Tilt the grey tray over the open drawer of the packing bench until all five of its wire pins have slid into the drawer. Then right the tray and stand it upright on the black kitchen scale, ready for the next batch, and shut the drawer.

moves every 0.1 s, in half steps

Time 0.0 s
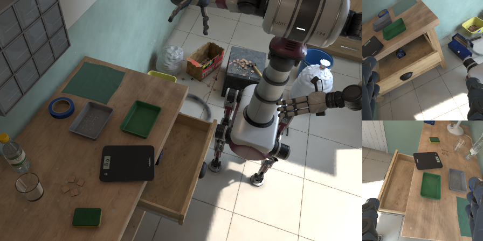C552 R522683513472565429405474514126t500425645i523574647m500574647r477574647e516703603 L624722448426560531562541567126t500576645i523426647m500426647r477426647e724640458

hold
R500504500 L500504500
R500512500e500512500 L500512500e504516499
R500522500e499524498 L500522500e508530497
R499534498e499534496 L500534500e507542496
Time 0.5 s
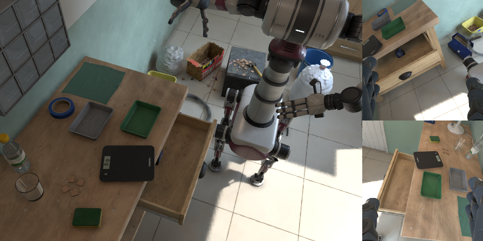C552 R522686513472565429405474514126t500425645i523574647m500574647r477574647e516706603 L624726448426560531562541567126t500576645i523426647m500426647r477426647e725644457

R499542498e499542498 L499542498e506548494
R499552498e501552497 L500554500e505556490
R497554499502500499500e501554497 L500556500502500499500e504556488
R497550497e500548494 L500548500e505550490
R497548492504500499500e497542492 L499544498e503546490
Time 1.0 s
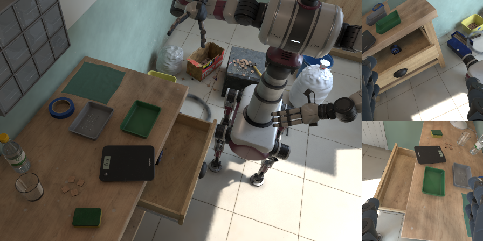C552 R522700512472565430404474514126t500425645i523574647m500574647r477574647e516719603 L624740448426560532562540567126t500576645i523426647m500426647r477426647e726658455

R497550491504500499500e497536492 L499540498e503542490
R495554487506500498500e497536492 L499542498e505542490
R495556487508500497500e497536491 L500542500e505542490
R495554485508500497500e497534491 L500540500e503540490
R495550487506500498500e495532491 L500534500502500499500e503536490
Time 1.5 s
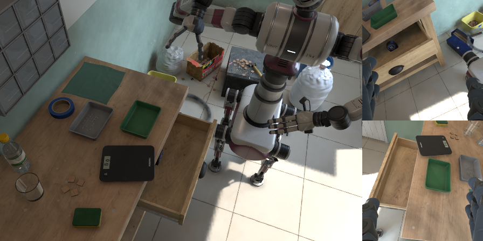C552 R521715508473570434404475512126t500425645i523574647m500574647r477574647e515728600 L624751447426560532562540568126t500576645i523426647m500426647r477426647e727669452

R496562482508500497500e496536489 L500540500e504542486
R495566480509500497500e495536487 L500542500e505544484
R494556483508500497500e495530487 L499534498e506536485
R495556485508500497500e493530486 L500534500e504536486
R493572479511500496500e493536481 L500544500e506544481
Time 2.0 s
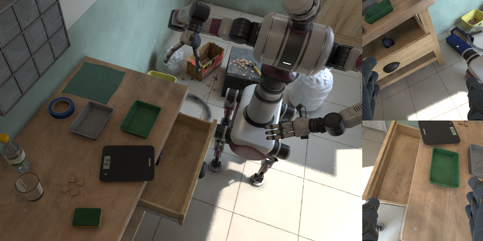C552 R519731504475576439403477510126t500425645i523574647m500574647r477574647e514737597 L624761447427560532562540568126t500576645i523426647m500426647r477426647e729679448

R492570477511500496500e493534481 L499540498e506542481
R493570479511500496500e494532483 L500536500e507538483
R493574481513500495500e492536482 L501536504e508538480
R492576477513500495500e492538475 L500538500e508542480
R493564481511500496500e492534477 L499530498498500501500e507534485
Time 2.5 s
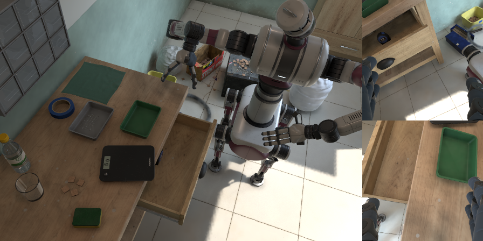C552 R517751498478583449402480508126t500425645i523574647m500574647r477574647e512747592 L624772447427560532562540568126t500576645i523426647m500426647r477426647e731691443

R497544491508500497500e493530481 L501516502e509524490
R499524496e496518489 L501504504e506516494
L501498502498502501500e506506500
hold
L501502502500500500500
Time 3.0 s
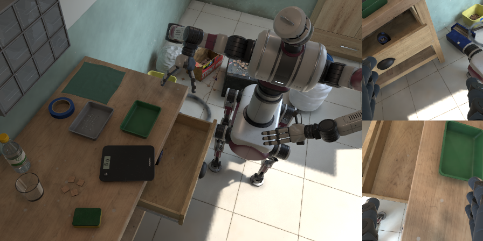C552 R517755498479584450402480507126t500425645i523574647m500574647r477574647e511751589 L624772448426560531562542567126t500576645i523426647m500426647r477426647e733694442

R499504498
Rt500501500i500499500m500499500r500499500
R486500490504502499500t500509500i500491500m500491500r500491500
R461502473511504496500t500512500i500488500m500488500r500488500e480458484
R438504456517508494500t500511499i500489499m500489499r500489499
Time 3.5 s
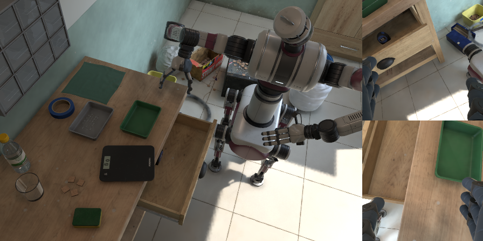C552 R513756495480586454402481508115t500432646i523565647m500565647r477565647e509747587 L624772448426560531562541567126t500576645i523426647m500426647r477426647e732694442

R425502448520510495500t500508499i500490499m500490499r500490499
R415498443520510495500t500507500i500489500m500489500r500489500
R411496440520510495500t500506500i500488500m500488500r500488500
R411496438520510495500t500507500i500488500m500488500r500488500
R411494438520510497500t500507500i500488500m500488500r500488500
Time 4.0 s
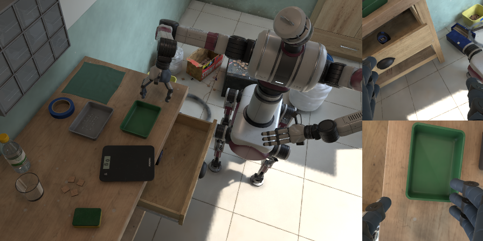C552 R489755478483595475402486514084t500444645i523546646m500546646r477546646e501732569 L624772448426560531562541567126t500576645i523426647m500426647r477426647e732694442

R411494440519510500500t500508499i500488500m500488500r500488500
R411494440517510500500t500509499i500488500m500488500r500488500
R410498440516510503500t500510500i500489500m500489500r500489500
R409498438515512506500t500511500i500495500m500495500r500495500
R411502440513512508500t500511500i500496500m500496500r500496500
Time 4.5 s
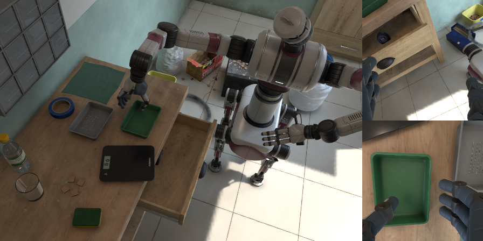C552 R465754462481598492404483521058t500457645i523532647m500532647r477532647e500720543 L624772448426560531562541567126t500576645i523426647m500426647r477426647e732694442

R412506441510512511500t500512500
R416510446510512516500t500501500i500499500m500499500r500499500
R422514451508510518500t500509499i500494499m500494499r500494499
R433516458505510520500t500504500i500499500m500499500r500499500
R441520465503510520500t500505500
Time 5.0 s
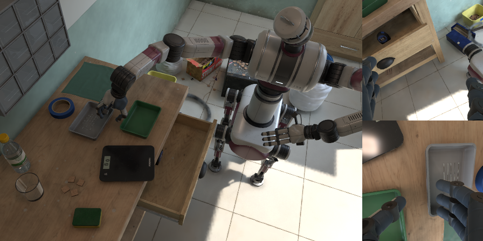C552 R445758450469595502409470529044t500466645i523528646m500528646r477528646e507716515 L624772448426560531562541567126t500576645i523426647m500426647r477426647e732694442

R452520472503508520500t500508499i500498500m500498500r500498500
R462518477502506518500t500502500i500501500m500501500r500501500
R476512485500504513500
hold
R496500499
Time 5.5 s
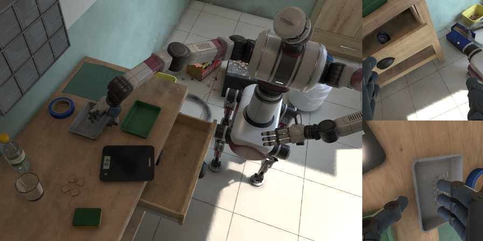C552 R438762446460591504414460532042t500469645i523529646m500529646r477529646e512719504 L624772448426560531562541567126t500576645i523426647m500426647r477426647e732694442

hold
R500500500501500502500
R500500500
Rt500501500i500499500m500499500r500499500
R497510499t500505500i500495500m500495500r500495500
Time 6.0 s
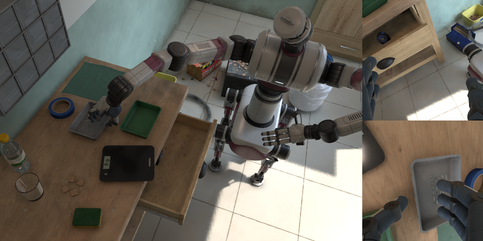C552 R438761446459591504414460532042t500470645i523529646m500529646r477529646e512719505 L624772448426560531562541567126t500576645i523426647m500426647r477426647e732694442

R496526499498500501500
R494538500t500505500i500495500m500495500r500495500
R492544503t500505500i500495500m500495500r500495500
R492544501t500504500i500495500m500495500r500495500
R492542501t500504500i500495500m500495500r500495500
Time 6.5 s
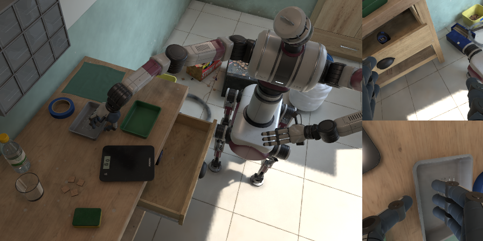C552 R436771446458591504414460532028t500476645i523522646m500522646r477522646e510723505 L624772448426560531562541567126t500576645i523426647m500426647r477426647e732694442

R494536500t500504500i500495500m500495500r500495500
R494530500t500504500i500495500m500495500r500495500
R496526499t500504500i500495500m500495500r500495500
R498520501t500504500i500495500m500495500r500495500
R498512501t500504500i500495500m500495500r500495500
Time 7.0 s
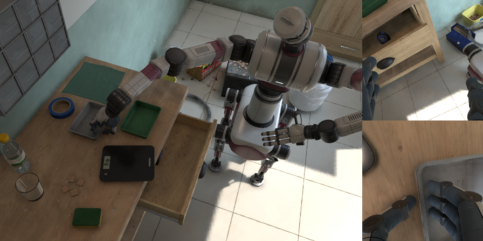C552 R435779446458591504414460532014t500482645i523514647m500514647r477514647e510727505 L624772448426560531562541567126t500576645i523426647m500426647r477426647e732694442

Rt500504500i500495500m500495500r500495500
Rt500504500i500495500m500495500r500495500
Rt500504500i500495500m500495500r500495500
R500500500t500504500i500495500m500495500r500495500
Rt500504500i500495500m500495500r500495500
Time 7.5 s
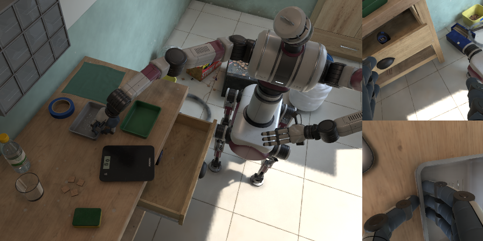C552 R435779446458591504414460532002t500487645i523507647m500507647r477507647e510727505 L624772448426560531562541567126t500576645i523426647m500426647r477426647e732694442

Rt500504500
Rt500506497i500497498m500497498r500496498
Rt500518491i500491495m500491495r500490495
Rt500528483i500485492m500485492r500484492
R500494500t500530481i500484492m500484492r500483491
R500484500i500483491m500483491
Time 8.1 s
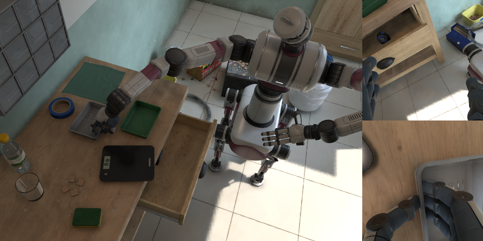C552 R435779446459591504414460532000t500490644i523505646m500505646r477505646e510727505 L624772448426560531562541567126t500576645i523426647m500426647r477426647e732694442

R500474500r500483491
R500466500t500528482
R500462500
R500460500
R500464500
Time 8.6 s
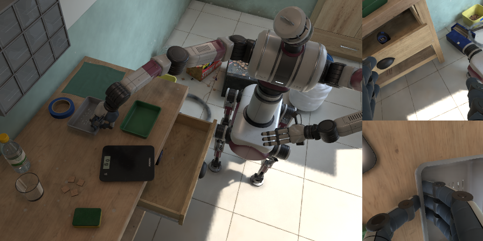C552 R435769446459591503414460532000t500491643i523505646m500505646r477505646e512723503 L624772448426560531562541567126t500576645i523426647m500426647r477426647e732694442

R500468500
R500478500
hold
hold
R504500499
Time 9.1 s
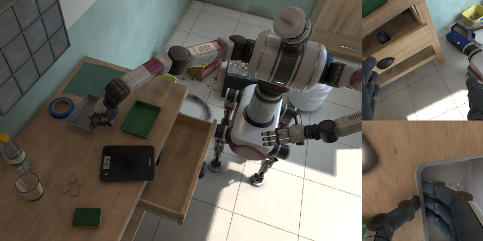C552 R435766446459591503414460532000t500491643i523505646m500505646r477505646e513721502 L624772448426560531562541567126t500576645i523426647m500426647r477426647e732694442

R524492490500504500500
R546484480499508498500
R566478471501516496500
R581474464501524496500
R591470458500530494500
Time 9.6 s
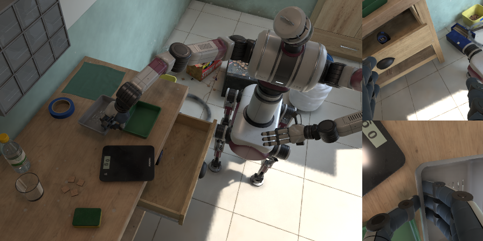C552 R448761440461592508418462542000t500491643i523505646m500505646r477505646e514718502 L624772448426560531562541567126t500576645i523426647m500426647r477426647e732694442

R596470460497530491500
R599472462490530491500
R599472462483530493500
R594476466477528495500
R589478469473526496500
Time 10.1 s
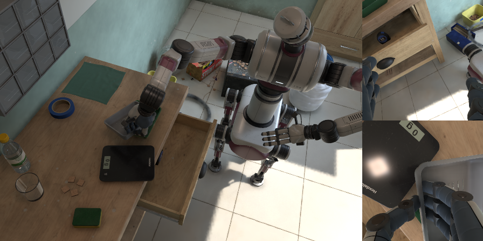C552 R476753429469595505432474569000t500491643i523505646m500505646r477505646e516712501 L624772448426560531562541567126t500576645i523426647m500426647r477426647e732694442

R579482473472524499500
R570484476470524500500
R565490480469522502500
R559494482468522505500
R558496484468522505500e485506524
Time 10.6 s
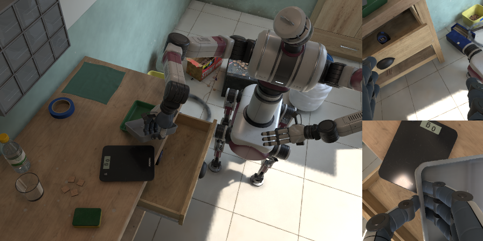C552 R494750423465592485449495586000t500491643i523505646m500505646r477505646e512710509 L624772448426560531562541567126t500576645i523426647m500426647r477426647e732694442

R556500485470520504500e488510519
R553504488468520507500
R553508488467518509500
R554512490468512511500
R556516491467504514500
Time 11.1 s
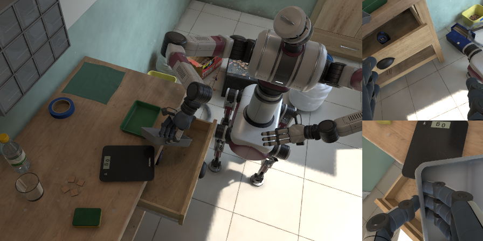C552 R509752419454581464461518590000t500491643i523505646m500505646r477505646e509712514 L624772448426560531562541567126t500576645i523426647m500426647r477426647e732694442

R553520494465502514500
R550522498464500512500
R544524498466500512500r500482490
R538526500466500512500
R532526502465500514500
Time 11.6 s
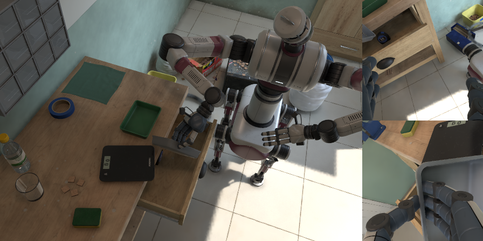C552 R521758418445558441458542580000t500491643i523505646m500505646r477505646e506717517 L624772448426560531562541567126t500576645i523426647m500426647r477426647e732694442

R527526505465500514500
R523526507465500514500e493540498
R521524505464498512500
R517522507464500512500
R514520510467500514500
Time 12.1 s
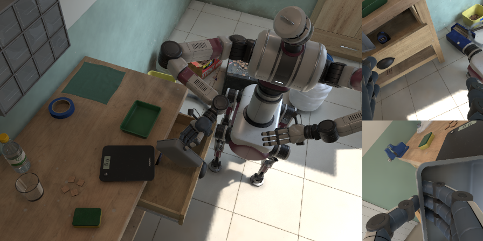C552 R526763419440532427452559565000t500491643i523505646m500505646r477505646e505726516 L624772448426560531562541567126t500576645i523426647m500426647r477426647e732694442

R512518511469500513500
R510514509470500512500
R508512510472500512500
R508510510474500511500
R505508509476500510500
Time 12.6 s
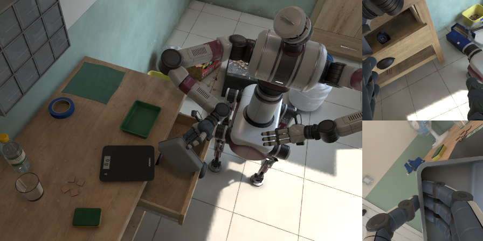C552 R529766422438503422445569546000t500491643i523505646m500505646r477505646e506735513 L624772448426560531562541567126t500576645i523426647m500426647r477426647e732694442

R505508509476500510500
R506508511476500510500
R507506508477500508500
R504506507481500507500
R504506505486500507500
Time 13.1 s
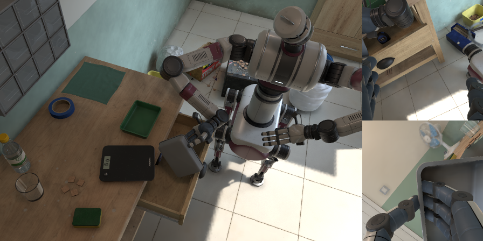C552 R530768425439483423439573532000t500491643i523505646m500505646r477504646e508741510 L624772448426560531562541567126t500576645i523426647m500426647r477426647e732694442

R501504504491500505500
hold
hold
hold
hold
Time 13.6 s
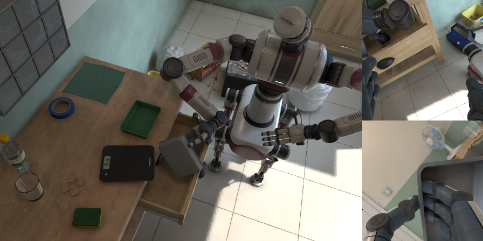C552 R530768425439480423438573530000t500491643i523505646m500505646r477504646e508742509 L624772448426560531562541567126t500576645i523426647m500426647r477426647e732694442

hold
hold
hold
R497484492507500496500
R494468487516498492500
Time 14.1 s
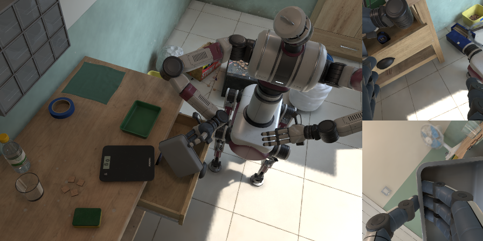C552 R530766424439484423440573533000t500491643i523505646m500505646r477504646e508741509 L624772448426560531562541567126t500576645i523426647m500426647r477426647e732694442

R490458484525494492500
R488456485528490490500
R486456484530486490500
R485456482533484491500
R483456482533482491500
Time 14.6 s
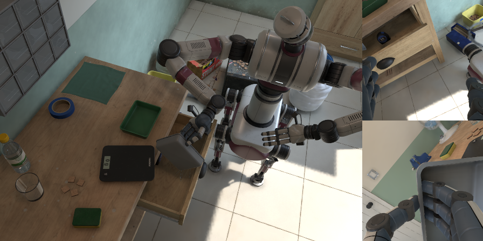C552 R527755419447511416441567546000t500491643i523505646m500505646r477504646e503728521 L624772448426560531562541567126t500576645i523426647m500426647r477426647e732694442

R483456481531480491500
R481460481532480493500
R481462481532480495500
R478466480532482495500
R476470481533482497500
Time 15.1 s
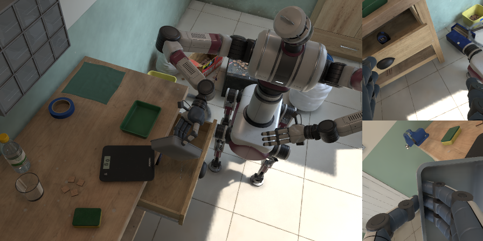C552 R521746414463539415436555553000t500491643i523505646m500505646r477504646e502718531 L624772448426560531562541567126t500576645i523426647m500426647r477426647e732694442

R476474481534480499500
R475478481534480499500
R475482481534482499500e509474489
R475488483534482501500
R475494483533480503500
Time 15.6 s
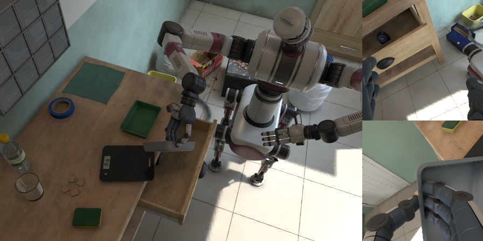C552 R515742409478564426426538556000t500491643i523505646m500505646r477504646e505710529 L624772448426560531562541567126t500576645i523426647m500426647r477426647e732694442

R473494484534480505500
R473500484534482505500
R473506484532482506500
R474514486532480508500
R472514486531480510500
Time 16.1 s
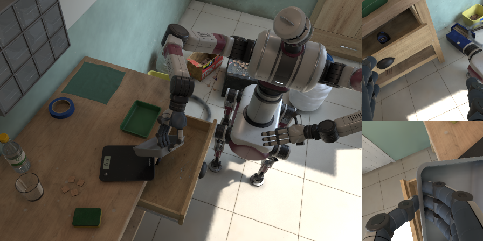C552 R508743405485582445415518550000t500491643i523505646m500505646r477504646e510705517 L624772448426560531562541567126t500576645i523426647m500426647r477426647e732694442

R473518488532482512500
R475522488532484512500
R475526490530482513500
R476528491529482516500
R475532494529482517500
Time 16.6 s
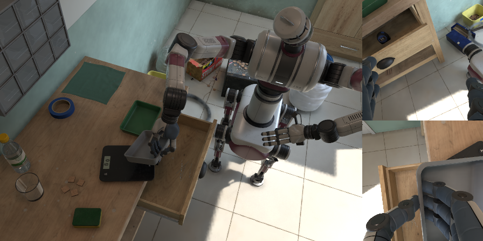C552 R501750403482593467407495536000t500491643i523505646m500505646r477504646e518705502 L624772448426560531562541567126t500576645i523426647m500426647r477426647e732694442

R477532493529484517500
R479534495530484519500
R480536496528482520500
R480536496525482519500
R480538498524482519500
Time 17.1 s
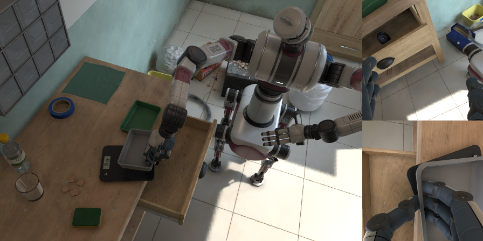C552 R495760402470595488405472516000t500491643i523505646m500505646r477504646e528709488 L624772448426560531562541567126t500576645i523426647m500426647r477426647e732694442

R483538500519482519500
R484536501514482516500
R481538500510482511500
R480540498506484506500t500527483i500482491r500483492
R484538497
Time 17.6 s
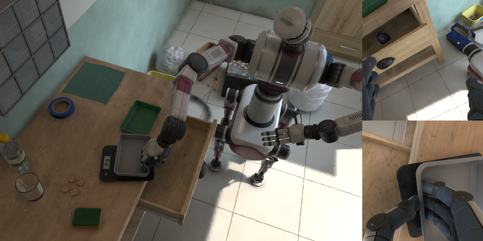C552 R490770402462592492408461498000t500490644i523505646m500505646r477505646e530715484 L624772448426560531562541567126t500576645i523426647m500426647r477426647e732694442

R490532495
R497524497
R499514498
R498506501
hold
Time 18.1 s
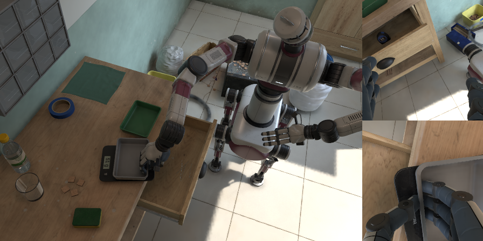C552 R489775401462592492408461498000t500490644i523505646m500505646r477505646e530718483 L624772448426560531562541567126t500576645i523426647m500426647r477426647e732694442

hold
hold
R500502500500498500500t500515493i500491496m500491497r500491496
Rt500499500i500499500m500499500r500499500
Rt500499500i500501500m500501500r500501500
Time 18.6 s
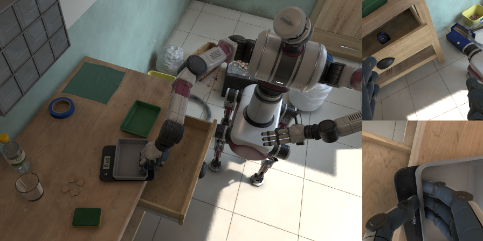C552 R488775401462592491408461498000t500489644i523506646m500506646r477505647e529718484 L624772448426560531562541567126t500576645i523426647m500426647r477426647e732694442

Rt500498500i500502500m500503500r500503500
Rt500497499i500503499m500504499r500504499
Rt500492500i500511499m500510499r500512499
Rt500489501i500512500m500511500r500511500
Rt500493501i500509501
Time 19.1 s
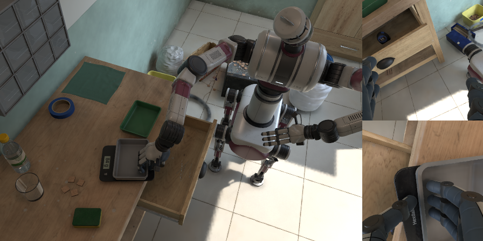C552 R489775401462592491408461497017t500481644i523517646m500516646r477516646e529718484 L624772448426560531562541567126t500576645i523426647m500426647r477426647e732694442

Rt500497501
hold
R504490499r500501500
R508476499
R525464498501500502500
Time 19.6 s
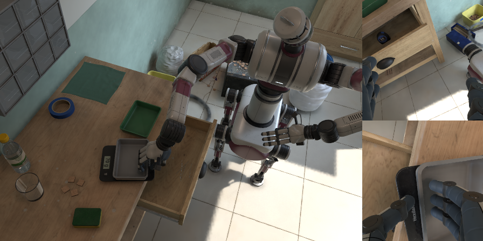C552 R490772401462592492408461498022t500479645i523519646m500519646r477519646e529717484 L624772448426560531562541567126t500576645i523426647m500426647r477426647e732694442

R546460493504500505500
R571470484510500511500
R594490478517498518500
R608512475520496523500
R609528479520494521500
